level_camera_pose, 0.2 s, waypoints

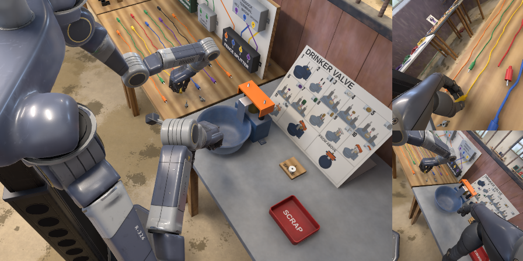R 10 745 534, 0 100 0, 52 0 85, 96, tips 15 -12 123, 24 105 124, 6 106 125, -10 40 66, -22 39 60. L -72 950 999, 0 100 -2, 100 0 3, 8, tips 16 -35 125, 24 -58 126, 7 -58 125, -10 -42 56, -22 -42 51. Base. Camera 978, 0 78 63, 100 1 0
R503686383500600500552500585096t500500500i500500500m500500500r500500500l500500500 L482737500500600498600500503008t500500500i500500500m500500500r500500500l500500500 B500500500

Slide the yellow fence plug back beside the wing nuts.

R502686384i499500500r500500499l501500500 L482738500500600498597500524000t502487496i499506498m500506497r499500501
